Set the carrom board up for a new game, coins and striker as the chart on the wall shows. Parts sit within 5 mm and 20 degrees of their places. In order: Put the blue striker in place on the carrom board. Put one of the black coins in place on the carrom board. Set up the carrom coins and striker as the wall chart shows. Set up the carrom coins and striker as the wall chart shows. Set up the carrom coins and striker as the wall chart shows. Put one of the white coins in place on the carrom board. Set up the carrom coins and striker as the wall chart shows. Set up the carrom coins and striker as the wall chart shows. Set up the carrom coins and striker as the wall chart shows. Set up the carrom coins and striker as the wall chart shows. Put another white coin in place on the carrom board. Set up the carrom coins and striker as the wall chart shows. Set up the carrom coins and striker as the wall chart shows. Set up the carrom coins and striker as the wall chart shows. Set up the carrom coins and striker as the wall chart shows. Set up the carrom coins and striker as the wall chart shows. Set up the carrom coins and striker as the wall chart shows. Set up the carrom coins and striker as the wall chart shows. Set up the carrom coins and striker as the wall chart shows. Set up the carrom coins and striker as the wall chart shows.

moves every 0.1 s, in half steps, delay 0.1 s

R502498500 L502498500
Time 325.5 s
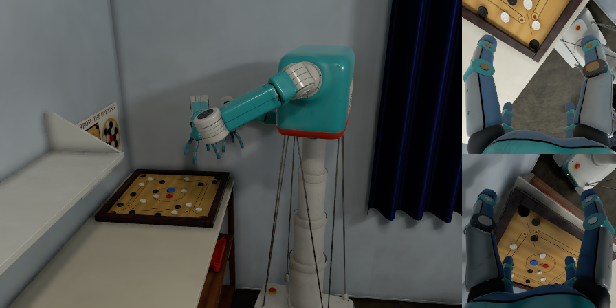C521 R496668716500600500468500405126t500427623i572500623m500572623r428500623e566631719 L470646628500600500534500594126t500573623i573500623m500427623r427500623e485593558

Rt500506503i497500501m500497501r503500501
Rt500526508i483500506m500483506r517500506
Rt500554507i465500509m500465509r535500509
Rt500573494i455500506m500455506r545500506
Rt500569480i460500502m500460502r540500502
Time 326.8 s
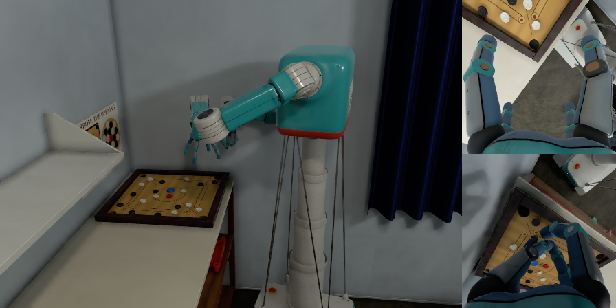C521 R496668717500600500468500405000t500515616i512500611m500523618r488500611e566631719 L471646628500600500534500594126t500573623i573500623m500427623r427500623e485593558

Rt500495502i503500492m500503492r497500492
Rt500498500i503500497m500502497r497500497
Rt500501499m500499499
Rt500497499m500493502
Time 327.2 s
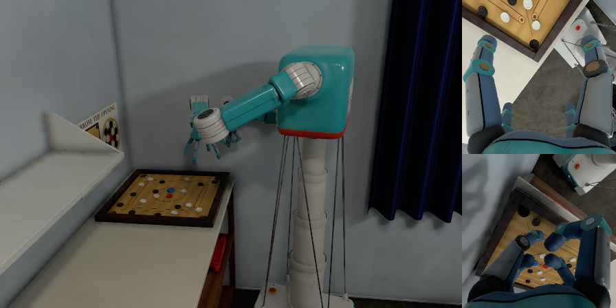C521 R496668717500600500468500405005t500501623i519500591m500519592r481500591e566631719 L471646628500600500534500594126t500573623i573500623m500427623r427500623e485593558

Rt500484504
Rt500485504m500492502
Rt500485503m500492502
Rt500487501m500492501
